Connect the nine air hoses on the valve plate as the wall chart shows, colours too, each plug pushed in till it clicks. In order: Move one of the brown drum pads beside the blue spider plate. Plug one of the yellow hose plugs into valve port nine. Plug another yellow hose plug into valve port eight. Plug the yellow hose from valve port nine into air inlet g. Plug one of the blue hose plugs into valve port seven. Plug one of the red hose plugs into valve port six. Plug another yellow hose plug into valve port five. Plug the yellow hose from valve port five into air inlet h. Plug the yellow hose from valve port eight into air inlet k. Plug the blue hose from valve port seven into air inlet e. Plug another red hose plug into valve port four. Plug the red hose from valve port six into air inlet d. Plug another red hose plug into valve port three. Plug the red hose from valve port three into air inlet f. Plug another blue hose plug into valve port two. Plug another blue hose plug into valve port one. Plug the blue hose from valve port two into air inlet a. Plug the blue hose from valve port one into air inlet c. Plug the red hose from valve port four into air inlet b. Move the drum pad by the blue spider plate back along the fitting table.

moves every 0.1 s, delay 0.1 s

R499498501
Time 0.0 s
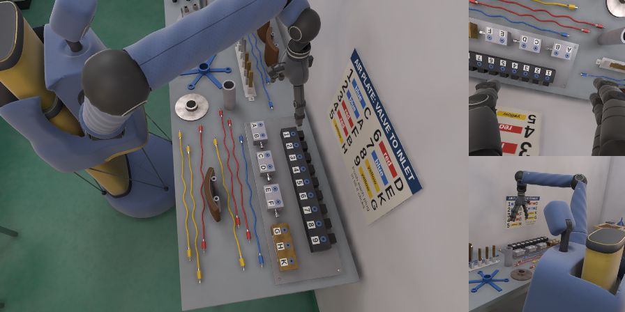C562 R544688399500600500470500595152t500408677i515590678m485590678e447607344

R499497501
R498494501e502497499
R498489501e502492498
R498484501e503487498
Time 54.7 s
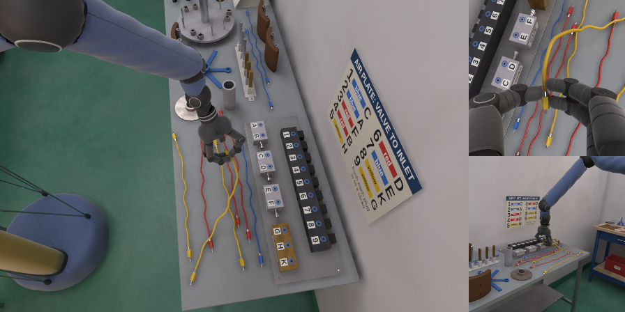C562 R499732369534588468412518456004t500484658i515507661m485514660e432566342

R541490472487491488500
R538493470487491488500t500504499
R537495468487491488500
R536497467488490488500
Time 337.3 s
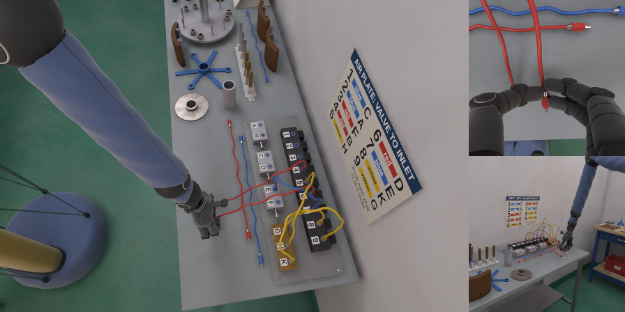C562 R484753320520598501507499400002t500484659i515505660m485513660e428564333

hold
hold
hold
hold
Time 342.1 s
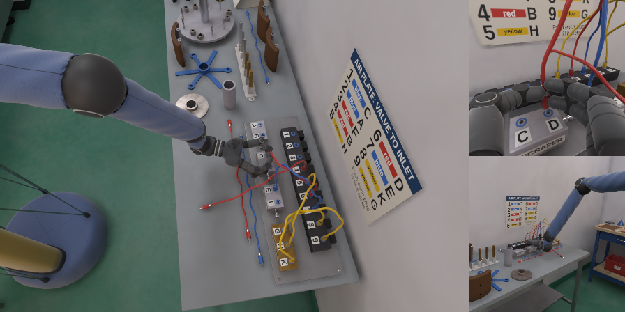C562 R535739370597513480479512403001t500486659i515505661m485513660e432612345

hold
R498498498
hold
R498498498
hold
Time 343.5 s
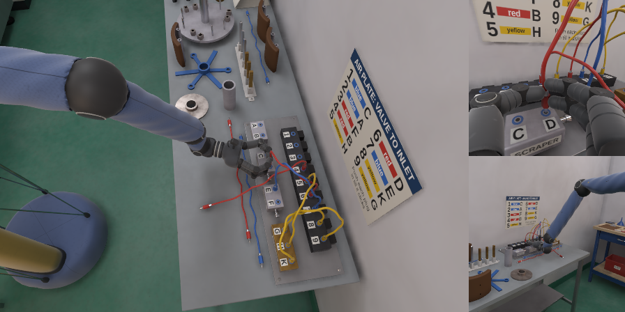C562 R534740369598509480479504402001t500486659i515505661m485513660e431615346

R499501499
R499501499
R499500499
R499499499
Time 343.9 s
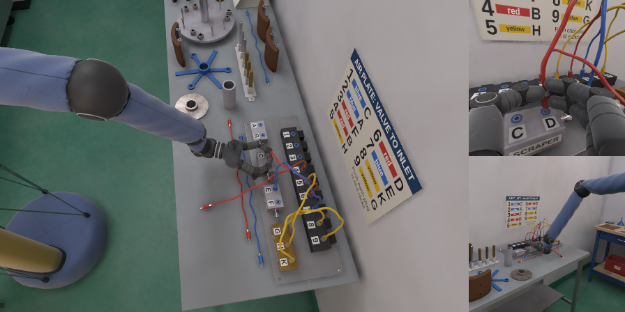C562 R535741369598509480479504402001t500486659i515505661m485513660e431616347

R499500499
R499500499
R499500499
hold
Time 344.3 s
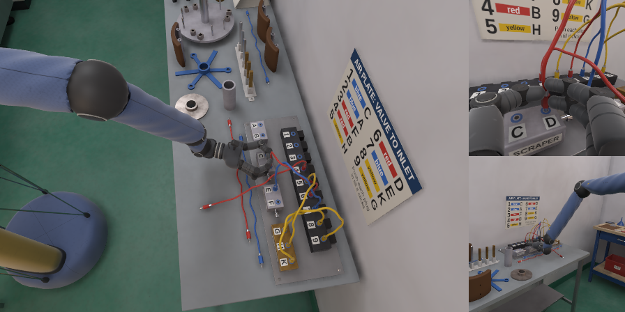C562 R535742369598508480479504402001t500486659i515505661m485513660e431617347

hold
R498502498t500512493i500489493m500490495
R498504498t500517489i500485490m500486492
R497506499500500501500t500518488i500484489m500485491
R497507499500500502500
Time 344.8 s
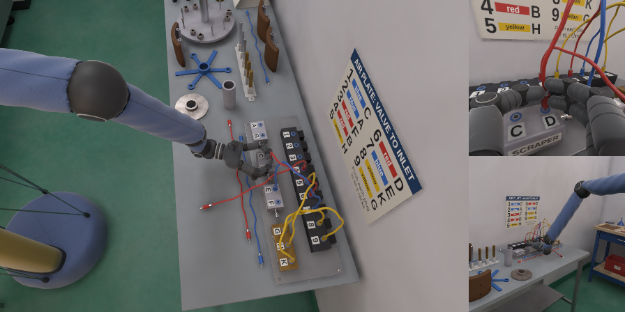C562 R535743369598508480479504402000t500486659i515505661m485512660e431618347

R496508499499500503500t500518488
R495509500499500503500
R495509500i500484490
Rm500484491
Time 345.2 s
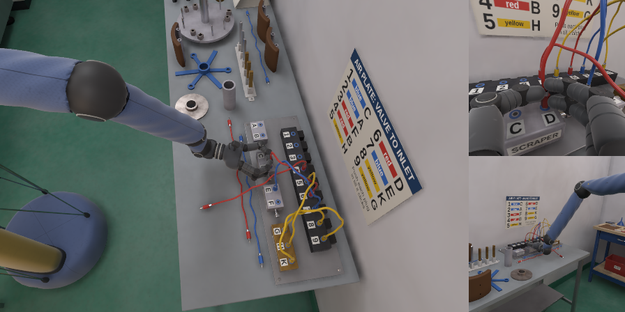C562 R535744369597511479479503402000t500486659i515504661m485512660e431618347

hold
hold
R497500499500499499500
R499497499500499497500
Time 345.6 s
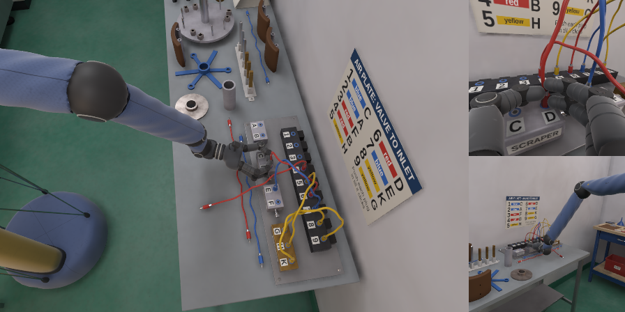C562 R535745369597511479479503402000t500486659i515504661m485512660e431618347

R499496499500500497500
hold
R498498499t500513491i500492493m500490494
R498499499t500502496i500506497m500500497
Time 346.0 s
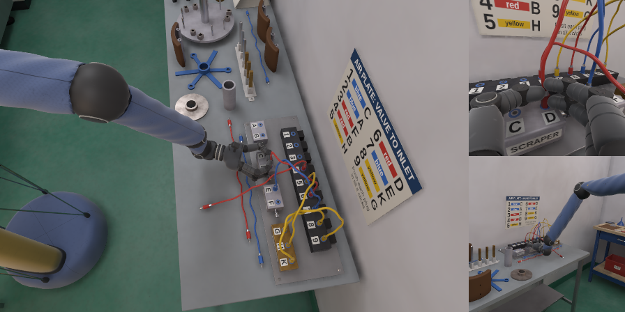C562 R535745369598509480479504402000t500486659i515504661m485512660e431619347

Rt500493499i500515499m500508500
Rt500492500i500516499m500509500
R498500499t500492501i500513500m500509501
R498499499t500496501i500505501m500504501
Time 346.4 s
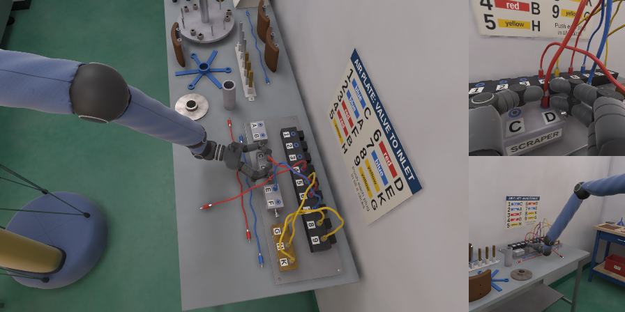C562 R535745369598508480479504402014t500481658i515516660m485517660e431619347

R493498500t500499500m500501500
R486497501t500501500i500499500m500499500
R478495503501500503500i500499500
R471492504501500506500
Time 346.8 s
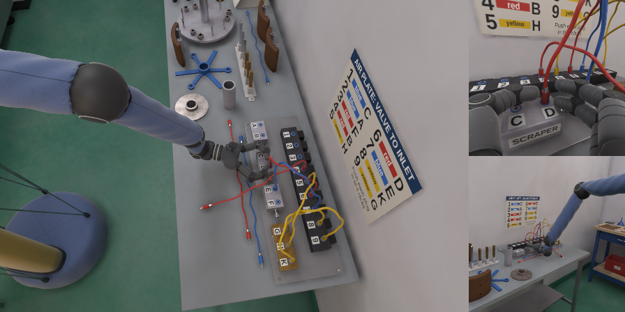C562 R532745369598509480480504402022t500477658i515522660m485521660e431619347

R465486505502500510500
R464483505503501512500
R478486504502501508500
R492494501500501503500
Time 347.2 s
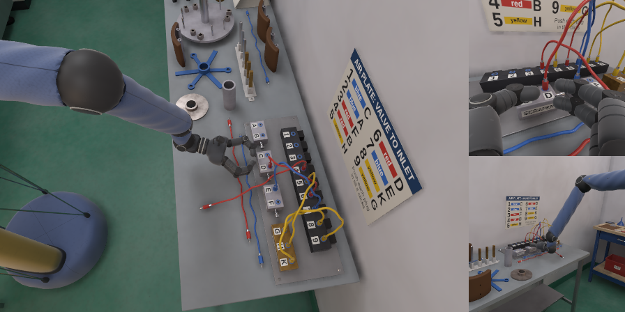C562 R518741372596523481480504402020t500478659i515521660m485521660e432606344

hold
hold
hold
hold
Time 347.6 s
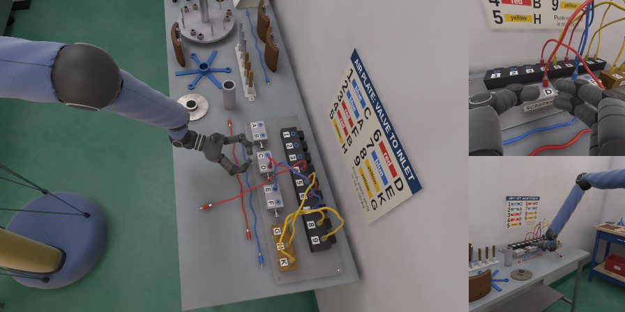C562 R517740373595525480479503402020t500478659i515521660m485521660e432604344

hold
R498497500
hold
hold
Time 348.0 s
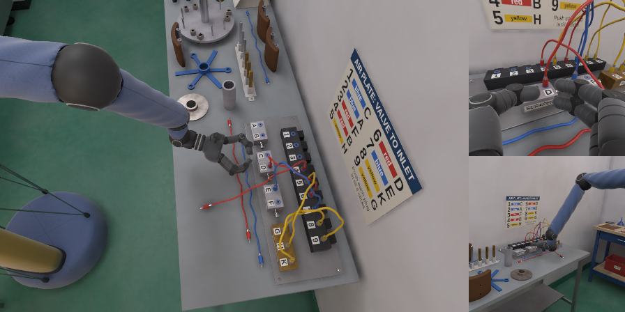C562 R516739373595525480479503402020t500478659i515521660m485521660e432604344

hold
R488488503506505505500
R479478507511509511500
R480478508512512513500
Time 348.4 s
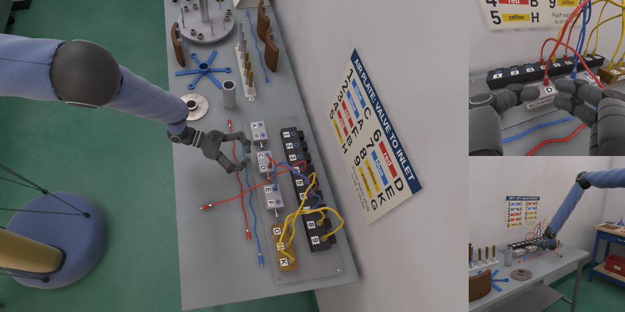C562 R513737374592532478474508404020t500478659i515521660m485521660e432602344

R486487509513513513500
R492494512513513513500
R495498515513513513500
R494500520513513514500
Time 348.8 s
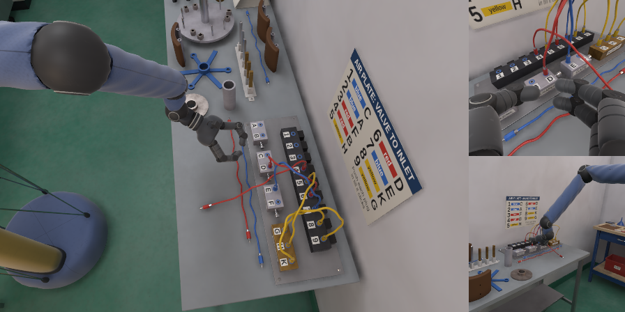C562 R508733379580553471455520413020t500478659i515521660m485521660e433592342

R493498523513512514500
R493496527514512513500
R492496529514512513500
R492496530513512513500
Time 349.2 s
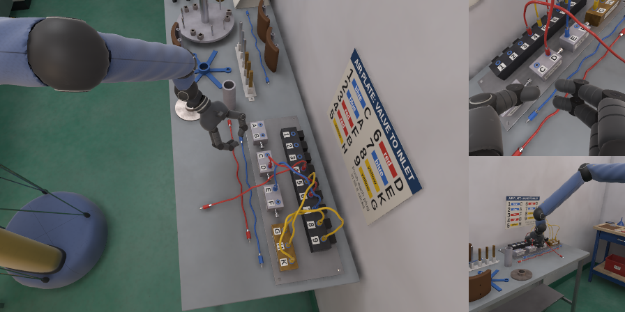C562 R505734390562573471436526428020t500478659i515521660m485521660e433589342

R492497531513512513500
R491499533514512514500
R491500535514512514500
R490502537513512513500
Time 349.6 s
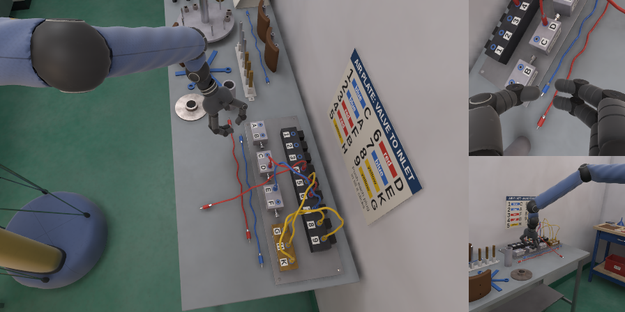C562 R501734405541589478419524446020t500478659i515521660m485521660e433590343

R489504539513512513500
R490506538513512513500
R491509538513512513500
R492516531511512514500
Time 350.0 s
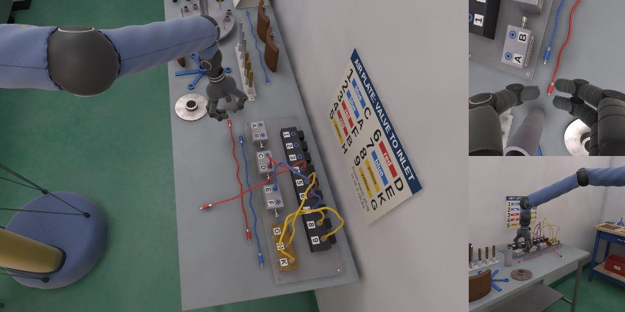C562 R497737422519598491407515467020t500478659i515521660m485521660e433597347

R494522523509512514500e498532525
R497527512506509510500e497531523
R499527506504506507500
R498518500502503503500
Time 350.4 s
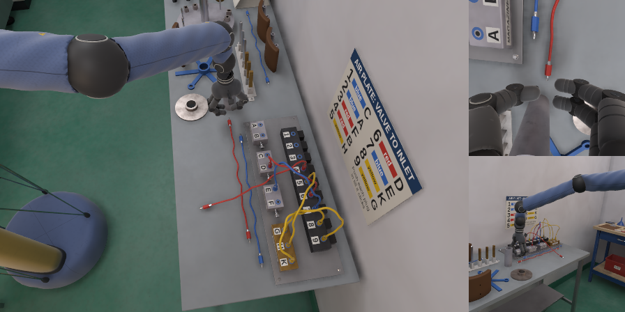C562 R495750432500600501401500483020t500478659i515521660m485521660e432611356

hold
hold
hold
hold
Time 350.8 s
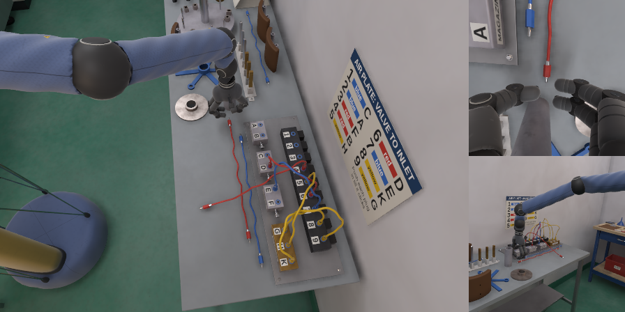C562 R495751431500600502401500484020t500478659i515521660m485521660e432611356

hold
R500499499
R500500499
hold
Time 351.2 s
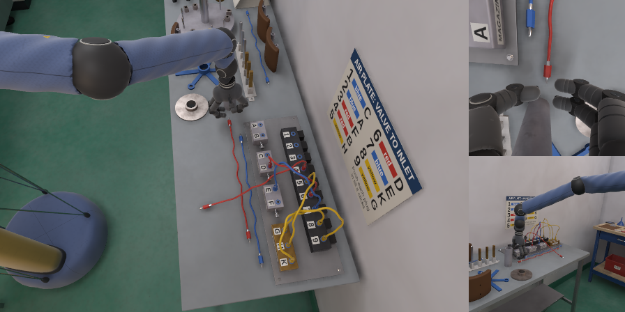C562 R495752431500600502401500484020t500478659i515521660m485521660e432612356

hold
hold
R500503491
R502509482500501500500
R503511479
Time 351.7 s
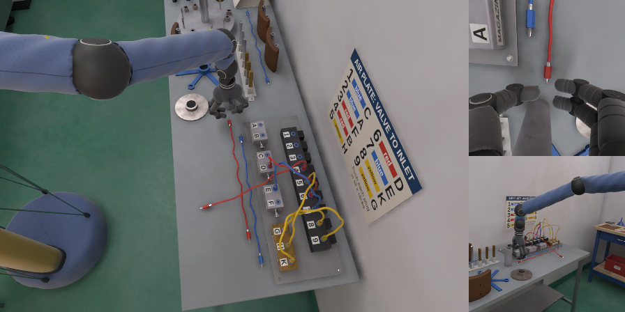C562 R495753430500600501401500484020t500478659i515521660m485521660e432612356

R502510480
R501509486
R500508492
R499508497
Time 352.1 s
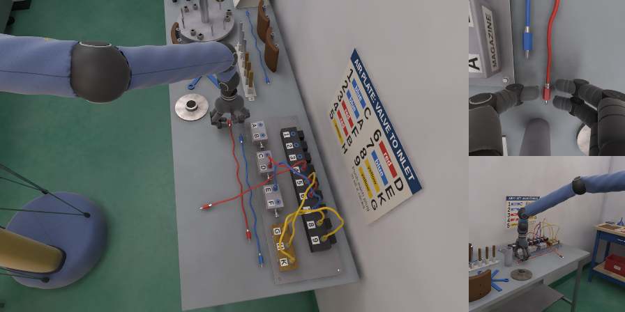C562 R497758422500600502401500485020t500478659i515521660m485521660e432611354

R498508498500501500500
R498507499
R498505499
hold
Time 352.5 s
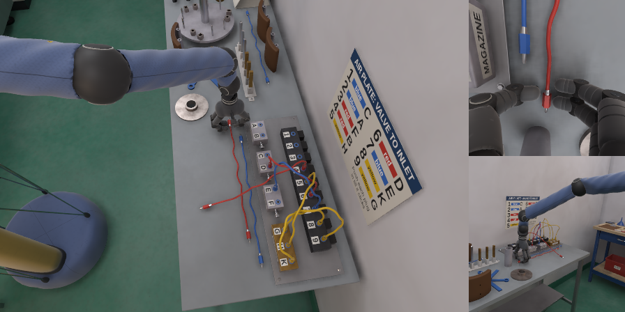C562 R497763422499600502401500486020t500478659i515521660m485521660e432614355

hold
Rt500504500i500495500m500495500
R499498499
Rm500495500
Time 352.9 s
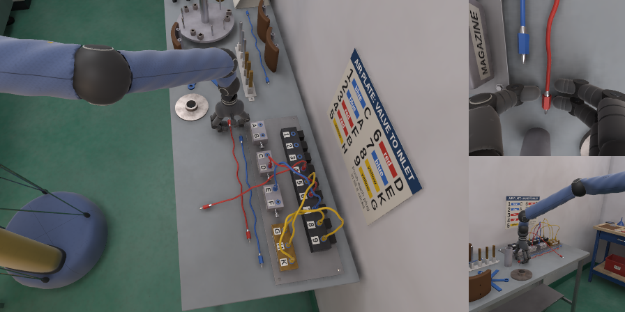C562 R497763422500600502401500486016t500480658i515518660m485518660e432615355

Rt500503500i500495500m500495500
R498499499t500503500m500495500
Rt500503500i500496500m500499500
Rt500498500i500496500m500501500
